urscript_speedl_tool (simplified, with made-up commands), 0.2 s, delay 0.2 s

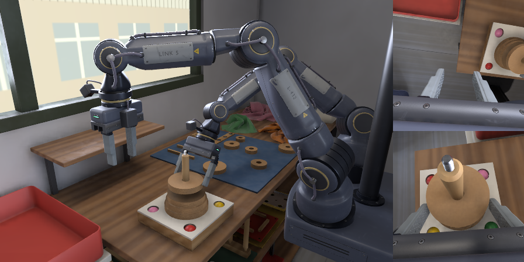R -19 451 838, -36 82 -45, -78 0 63, 105. L -173 282 631, 1 100 0, 56 0 83, 50. Base. Camera 591, 0 34 94, 100 0 0

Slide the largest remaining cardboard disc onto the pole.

right: speedl(in_tool([-0.010, 0.002, 0.015, 0.00, 0.00, 0.00]), a=5)
right: rq_move(15)
left: speedl(in_tool([0.000, 0.000, 0.000, 0.00, 0.00, 0.00]), a=5)
left: rq_move(140)
set_base([0.000, 0.000, 0.00])
